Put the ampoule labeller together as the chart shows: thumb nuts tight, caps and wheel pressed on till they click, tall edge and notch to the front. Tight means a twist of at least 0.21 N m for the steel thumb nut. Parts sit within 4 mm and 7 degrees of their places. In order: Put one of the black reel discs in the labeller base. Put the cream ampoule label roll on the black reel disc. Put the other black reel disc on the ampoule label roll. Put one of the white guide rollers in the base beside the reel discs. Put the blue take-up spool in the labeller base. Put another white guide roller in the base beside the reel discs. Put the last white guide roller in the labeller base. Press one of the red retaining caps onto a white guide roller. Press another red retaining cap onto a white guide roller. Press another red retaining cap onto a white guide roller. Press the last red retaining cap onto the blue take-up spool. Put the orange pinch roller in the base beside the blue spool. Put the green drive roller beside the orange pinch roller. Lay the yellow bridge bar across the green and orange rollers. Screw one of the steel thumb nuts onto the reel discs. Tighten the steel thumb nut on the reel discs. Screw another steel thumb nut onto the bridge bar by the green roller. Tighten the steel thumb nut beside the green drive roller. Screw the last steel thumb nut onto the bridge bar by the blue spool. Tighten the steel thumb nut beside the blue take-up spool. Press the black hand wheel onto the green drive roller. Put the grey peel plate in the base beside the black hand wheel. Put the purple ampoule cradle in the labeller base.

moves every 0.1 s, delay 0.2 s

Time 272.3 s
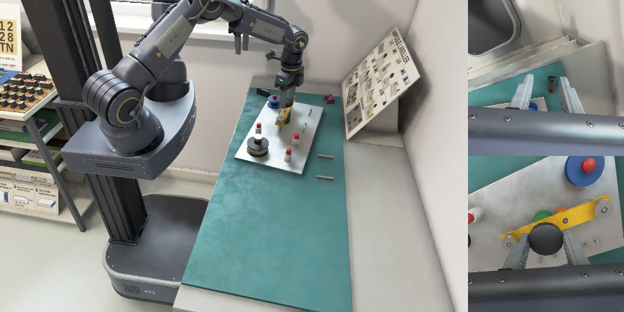C541 R547656501500600500561500579046e480564476 L508634564500600499561500579036e449524552

hold
hold
hold
R499499498
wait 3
R499501499
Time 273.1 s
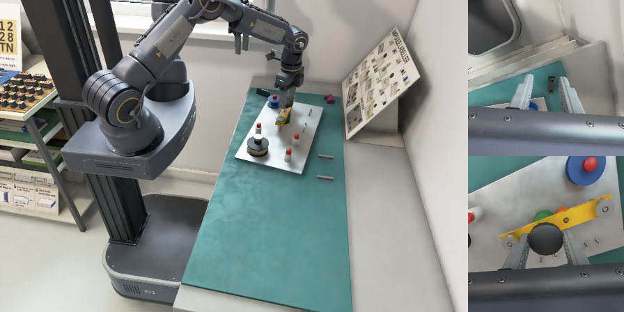C541 R547656500500600500561500579046e480564476 L508634564500600499561500579036e449524552

R498503498
R498504498
R498503499
R499503499
R499502500
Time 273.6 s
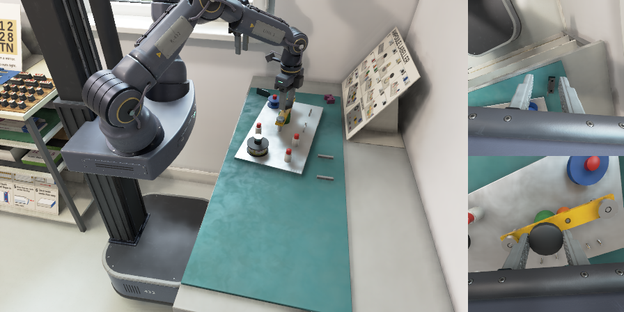C541 R547657500500600500561500579046e480564476 L508634564500600499561500579036e450524552

R499501500
R499501499
hold
hold
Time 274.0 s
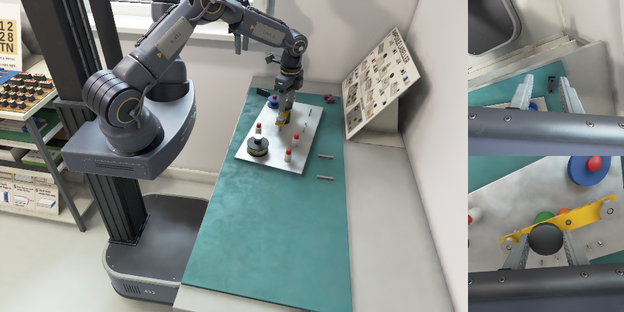C541 R547658500500600500561500579046e480564477 L508634564500600499561500579036e449524552

hold
R499501499
R499503499
R499505499
R499505499
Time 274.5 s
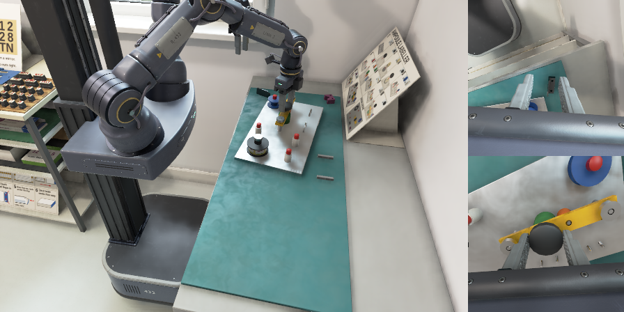C541 R547659500500600500561500579046e481565477 L508634564500600499561500579036e450524552

R499504499
R500504499
R500504499
hold
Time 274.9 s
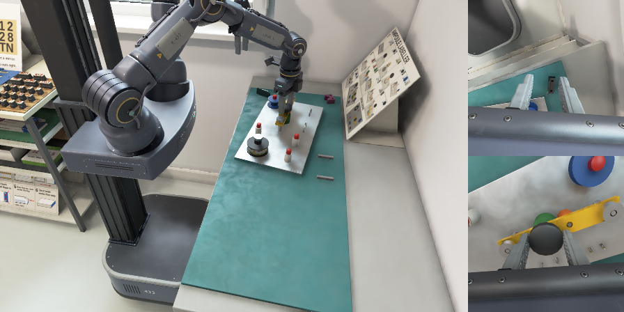C541 R546660500500600500561500579046e481565477 L508634564500600499561500579036e450524552

hold
R500501499
R500499499
R500498499
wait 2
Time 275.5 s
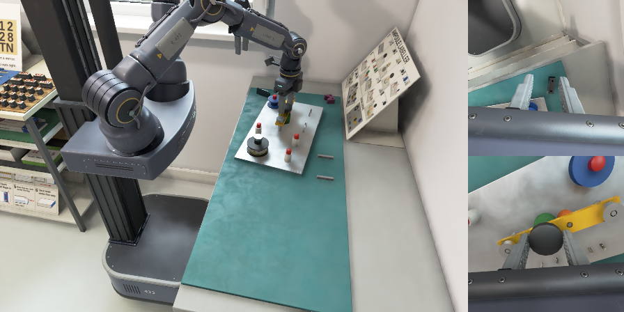C541 R546660500500600500561500579046e481565477 L508634564500600499561500579036e450524552

hold
R500499499500500500515
R500499499500500500507
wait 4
R498498499500500500504 L500501499500500500496
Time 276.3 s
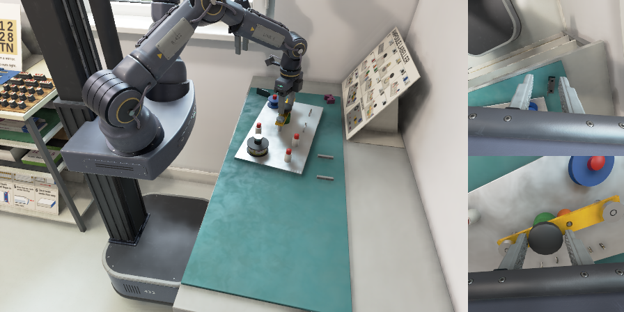C541 R547660500500600500561500579053e481565477 L508634564500600499561500579036e450524552

R498490498 L508509495
R497481495 L518521490501499500500
R491476480 L529535485501499500506
R483476463 L537545482500498500500
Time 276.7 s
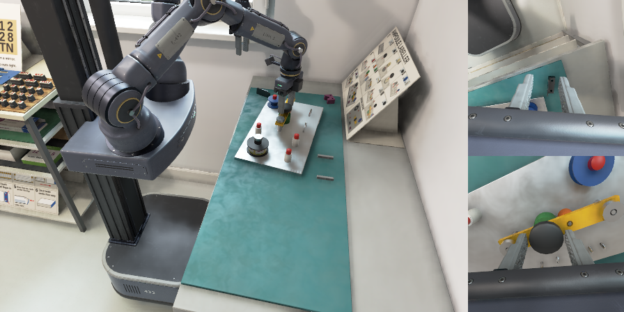C541 R547659500500600500561500579053e481565476 L510636563500600499561501579036e452525553

R476478450 L538549481
R473481445e480462477 L532546483500499499500
R471483441e480465474 L522536488
R471484440e482468470 L512525494
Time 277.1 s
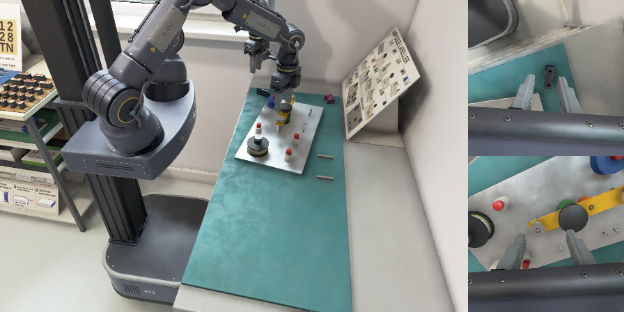C541 R541649486500600500561500579057e475551470 L524654556499600500559501580032e476533557

R470485439e482471468 L505513497500499499500
R471487440
R471488438
R472488439
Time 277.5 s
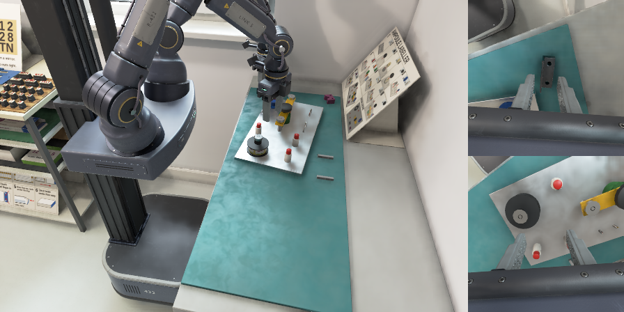C541 R529643462500600501561499579057e466536457 L531666553499600500559501581032e489541557

R471488438
R471489438
R471491439e481487466
R471491439499500500500e480489467
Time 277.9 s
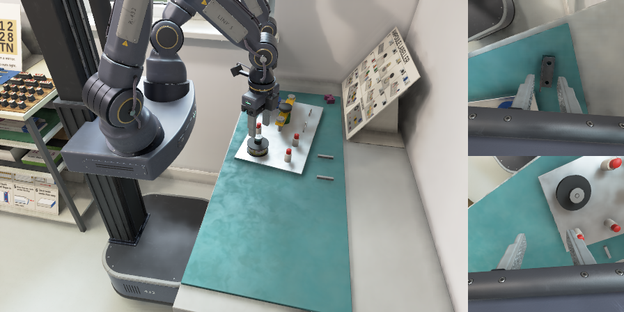C541 R517638436500600501561499579057e458527441 L531666553500600500558500581032e489541557

R473492442
R475494447
R482497460
R488499473
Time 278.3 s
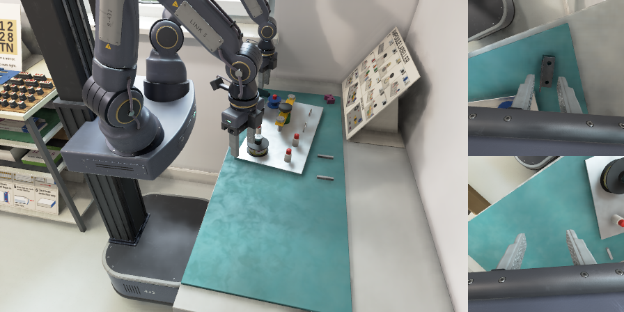C541 R505634411500600501561499579057e449522425 L531666553500600500558500581032e489541557

R494500486
hold
hold
hold
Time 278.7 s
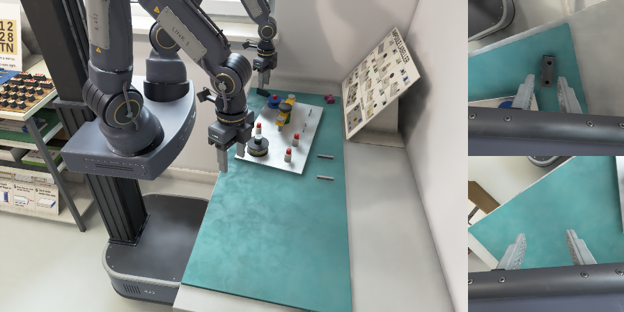C541 R499634399500600501561500579057e446521418 L531666553500600500558500581032e489541557

hold
L500505500500501500500
L501512501
L500518501
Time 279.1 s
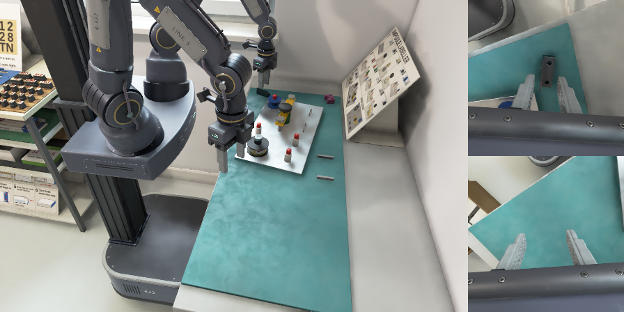C541 R499634399500600500561500579057e446521418 L531666553500600500558500581032e489541557

L500519501
L499516500
L499510500
L499504500
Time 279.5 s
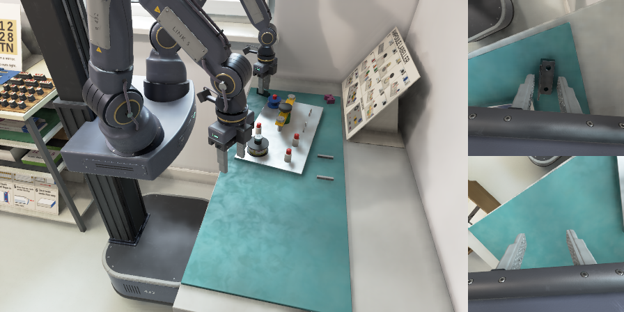C541 R499634399500600500561500579057e446521418 L531673553500600500559501581032e494546558

hold
hold
L499499499501500500468
hold
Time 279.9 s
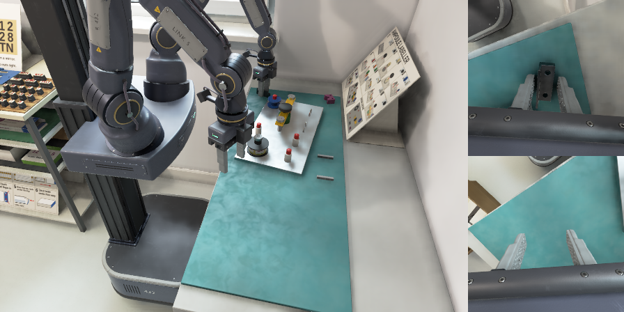C541 R499634399500600500561500579057e446521418 L531676553500600500559500581032e496547558

hold
L499500500
hold
hold
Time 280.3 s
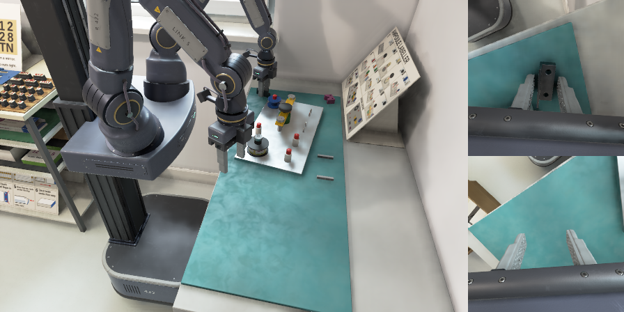C541 R499634399500600500561500579057e446521418 L531676553500600500559500581026e496547557

hold
hold
L500486499500497500500
L502472495500492500500
L508460482500482500500
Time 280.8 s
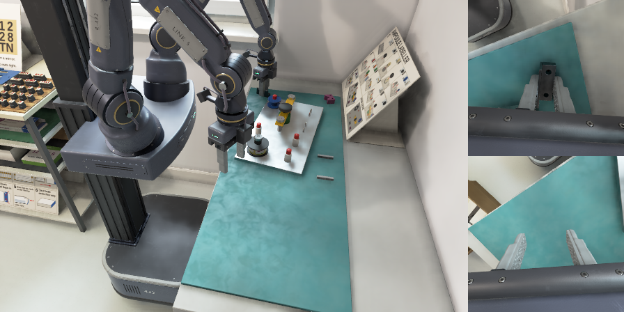C541 R499634399500600500561500579057e446521418 L531675553500600500559500581020e496547557

L514455468500473500500
L521459455500465500500
L524470448500460500500
L525481446500458500500
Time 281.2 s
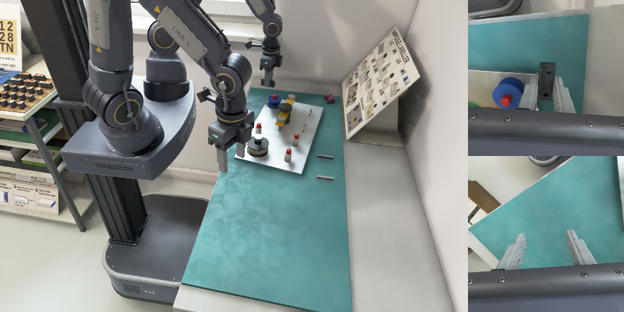C541 R499634399500600500561500579057e446521418 L536659544500600500531500595020e489539551

L525487448500458500500
L525493448500457499500e517506464
L525498447500457499500
L525504445500458499500
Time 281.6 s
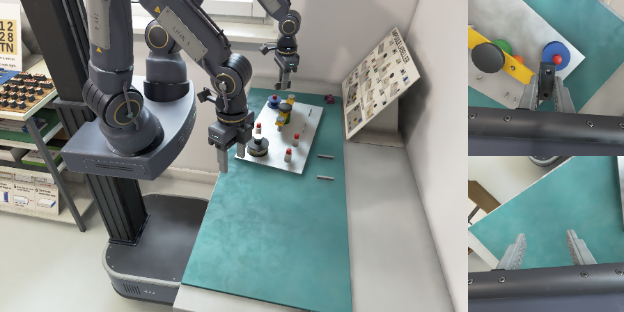C541 R499634399500600500561500579057e446521418 L547651521499600500470499595020e493536536

L526510443500458500500
L525519448500463499500
L521526456499470499500
L514528470499478499500
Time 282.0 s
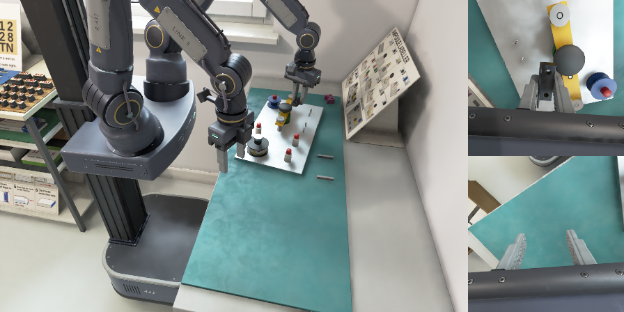C541 R499634399500600500561500579057e446521418 L558654498499600501421499561020e501542517

L507524486500487499500
L502515497500494499500
L500507500
R499499500
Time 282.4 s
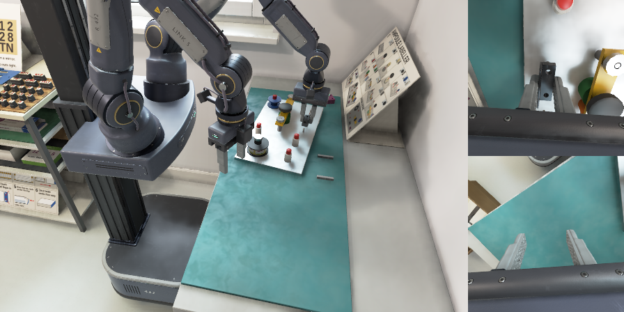C541 R499634399500600500561500579057e446521418 L564665486500600501407499536020e508553504

L499500501
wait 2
L499501502
L499502504
L498503503
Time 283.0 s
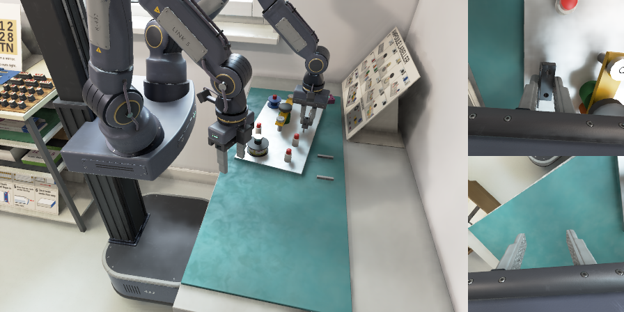C541 R499634399500600500561500579057e446521418 L564666486500600500407500536020e509554503

L499503501
L499503500
L499503500
hold
